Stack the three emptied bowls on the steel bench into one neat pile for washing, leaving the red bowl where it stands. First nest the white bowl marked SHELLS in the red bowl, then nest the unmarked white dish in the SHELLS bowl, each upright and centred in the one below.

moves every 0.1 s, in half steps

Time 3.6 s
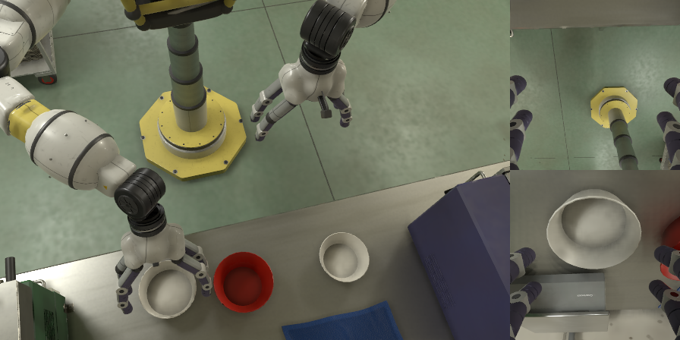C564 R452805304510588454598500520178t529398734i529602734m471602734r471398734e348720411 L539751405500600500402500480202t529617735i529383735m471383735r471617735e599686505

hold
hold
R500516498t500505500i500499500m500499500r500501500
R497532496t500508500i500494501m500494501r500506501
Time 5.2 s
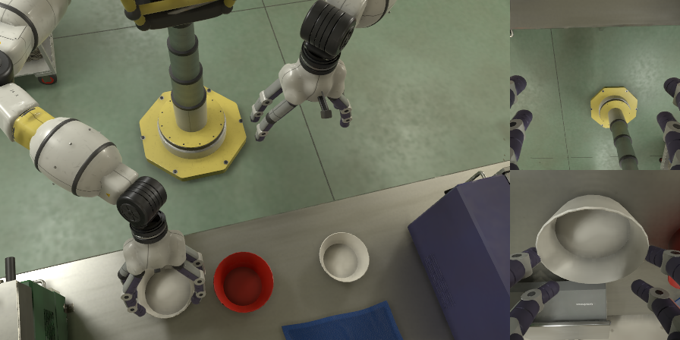C564 R452811302510588454598500520150t529409735i529585735m471570735r471429735e349724410 L539751405500600500402500480202t529617735i529383735m471383735r471617735e599686505

R512426500
R533422503500502502500t500509500i500486500m500502500r500499500
R552432506500504502500t500507500i500489500m500506500r500494500
R576452506500512502500t500506500i500492500m500508500r500492500e586476507
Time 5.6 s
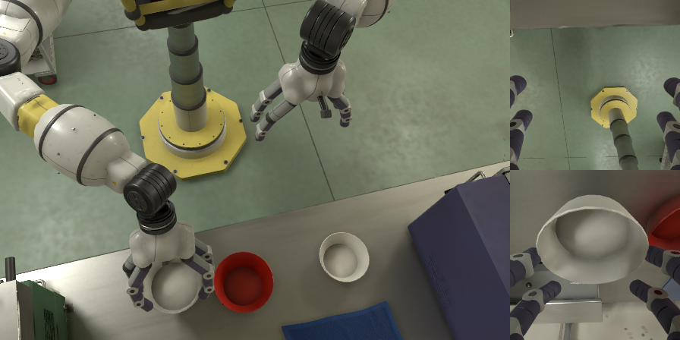C564 R460795302509588454598499518150t529409734i529585734m471571735r471429735e356717411 L539751405500600500402500479202t529617735i529383735m471383735r471617735e599686505

R590470508500518500500t500505501i500493501m500507500r500493500e610484505
R599488509498518502500i500493501m500506500r500495500e619498508
R601498509496516503500t500504501i500494501r500496500e619506512
R601504509496514503500m500503500r500497500e622512517
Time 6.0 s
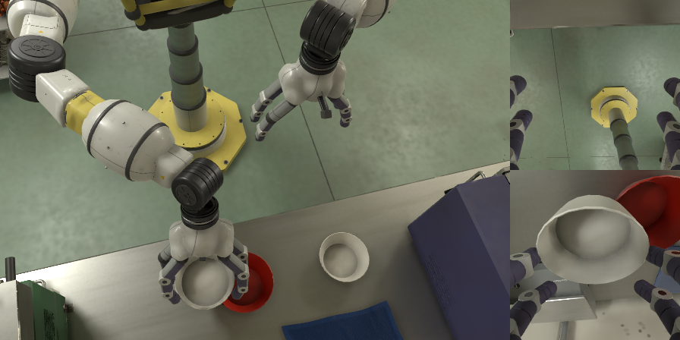C564 R481792304503589454600500505151t529409734i529586734m471577735r471423735e381717413 L539751405500600500402500480202t529617735i529383735m471383735r471617735e599686505

R596502507496514501500i500494500e619518522
R592502508496512501500t500504500m500502500r500498500e615522527
R586502507496512501500i500495500e614528533
R565502504496508501500e590522531
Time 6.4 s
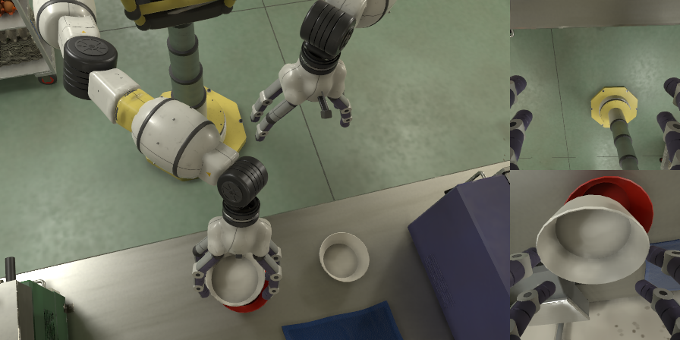C564 R500793306498589455600500496152t529409734i529586734m471579735r471421735e408722419 L539751405500600500402500480202t529617735i529383735m471383735r471617735e599686505

R543502503496506501500r500499500
R520500499t500503501m500501500
hold
hold
